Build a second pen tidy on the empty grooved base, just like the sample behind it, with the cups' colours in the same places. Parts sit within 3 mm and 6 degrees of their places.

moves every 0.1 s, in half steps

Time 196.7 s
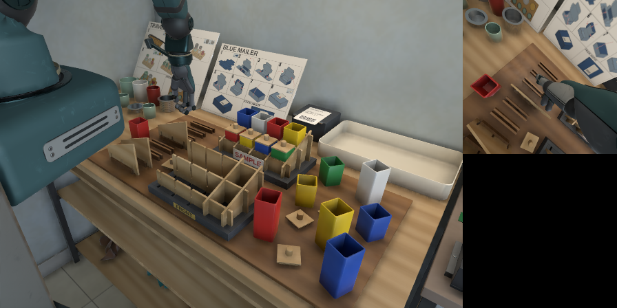C531 R457590462461580454552560561000t565595580i523567598m504570603e452461412

Rt512485506
Rt526469506
Rt525468506
Rt519466504
Rt510470503
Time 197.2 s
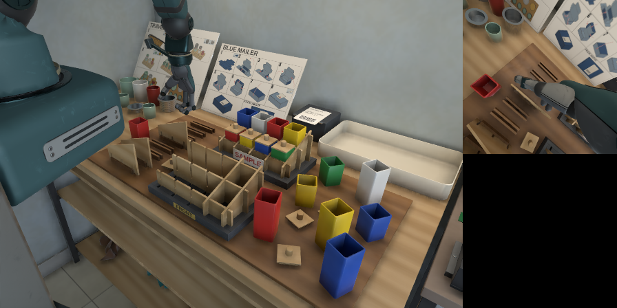C531 R457590462461580454552560561000t593555591i523567598m504570603e452461412

Rt505472504
Rt500473505
Rt497473505
Rt493475506
Rt491476505
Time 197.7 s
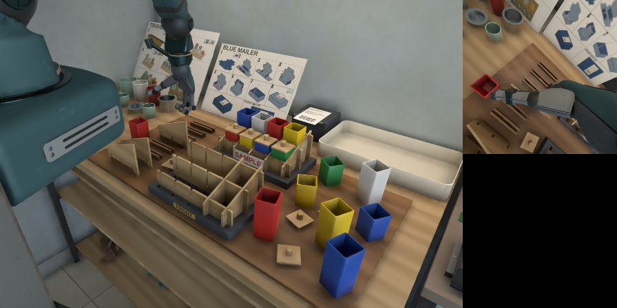C531 R457590462461580454552560561042t594512598i523567598m504570603e452461412

Rt489479505
Rt487485506
Rt486491507
Rt485495508
Rt483497508
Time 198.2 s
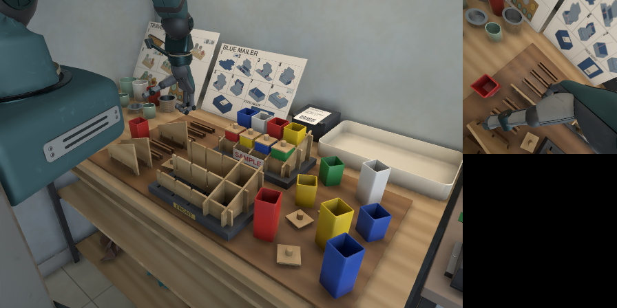C531 R457590462461580454552560561065t573489609i523567598m504570603e452461412

Rt482497508
Rt482498507
Rt482499506
Rt482500505
Rt483500504
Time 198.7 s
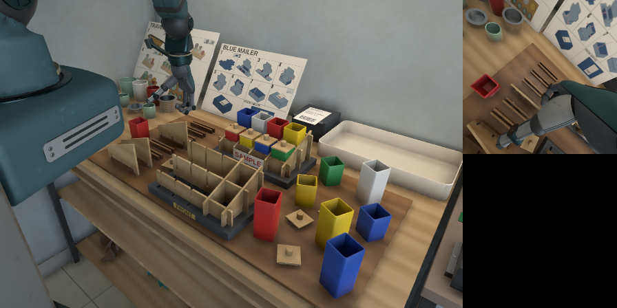C531 R457590462461580454552560561068t547486619i523567598m504570603e452461412

Rt484501503
Rt484501502
Rt484501501
Rt487501500
hold
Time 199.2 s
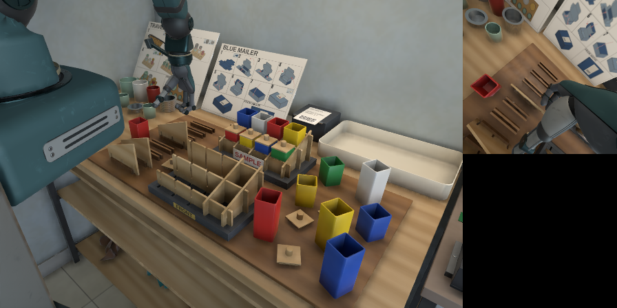C531 R457590462461580454552560561067t520487623i523567598m504570603e452461412

Rt497500500
hold
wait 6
Rt500511501
Rt499518502
Rt499532502
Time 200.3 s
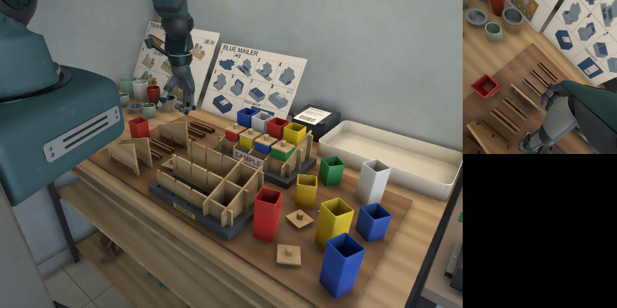C531 R457590462461580454552560561052t515502625i523567598m504570603e452461412

Rt499534500
Rt500529499
Rt502526497
hold
Rt502510498
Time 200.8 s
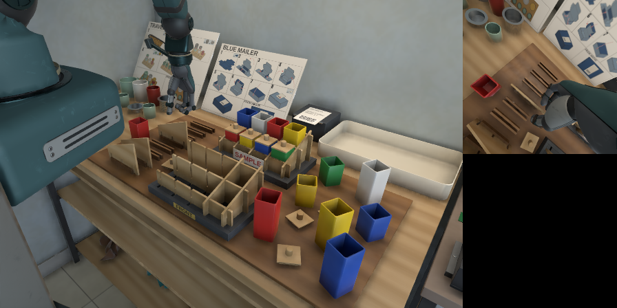C531 R457590462461580454552560561011t516543623i523567598m504570603e452461412

hold
hold
R500510500
R500520500
R500516500
hold
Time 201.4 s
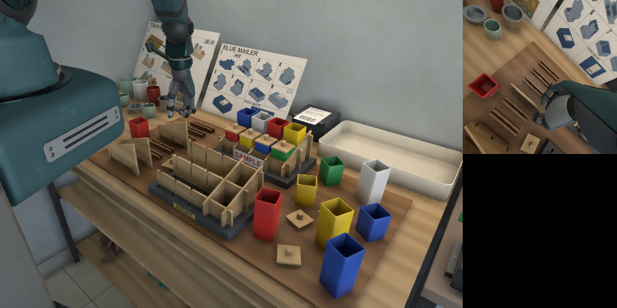C531 R457592462461580454552560561009t516545623i523567598m504570603e452463413

hold
hold
hold
hold
R500516500500498500500
R501532502
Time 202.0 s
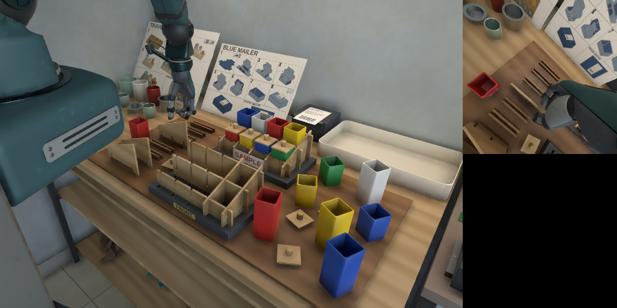C531 R457594462461580454551560561009t516545623i523567598m504570603e453464414

R501540502
R503538501
R502532499
R499524498
R499514498
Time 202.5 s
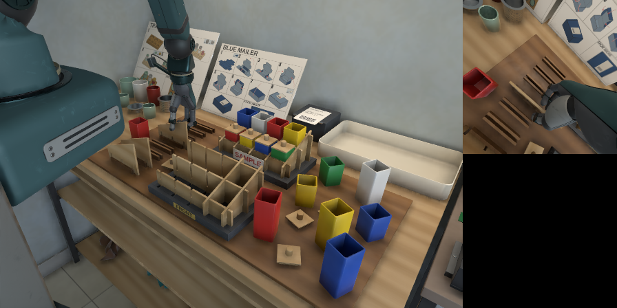C531 R457603462461580454551560561009t516545623i523567598m504570603e453471417

R499504498
hold
hold
Rt501507496
hold
Rt501506497
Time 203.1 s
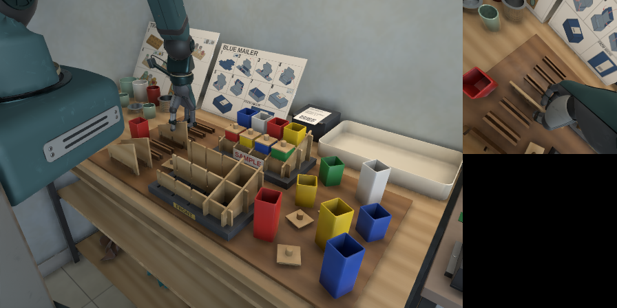C531 R457603462461580454551560561004t517550620i523567598m504570603e453471417

hold
hold
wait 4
Rt501505497i500497501m500497501
hold
Ri500497501m500497501
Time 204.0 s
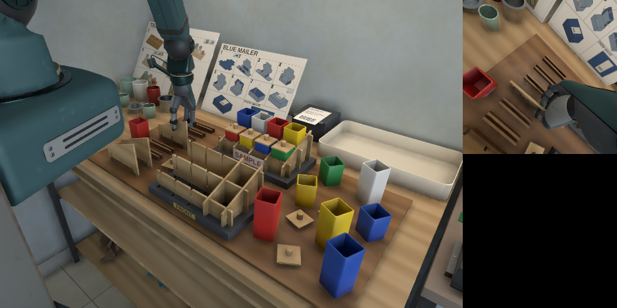C531 R457603462461580454551560561000t518555618i523565599m504569604e453471417

Rt502506497i500497501m500497501
Rt502508496i501497501m499497501
Ri501497501m499497501
Rt501508496i500497501m499497501
Rt501508496m500497501
